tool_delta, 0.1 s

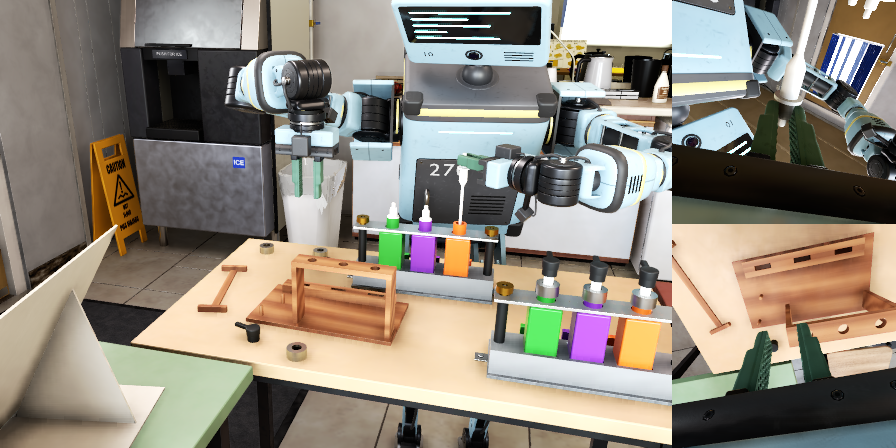R -53 325 1082, 0 100 0, 96 0 -27, 27. L 262 281 1151, -60 0 80, -80 0 -60, 13. Base. Camera 576, 0 34 94, 100 0 0

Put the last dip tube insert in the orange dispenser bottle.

R500500500 L516500500500500500487 B500500500
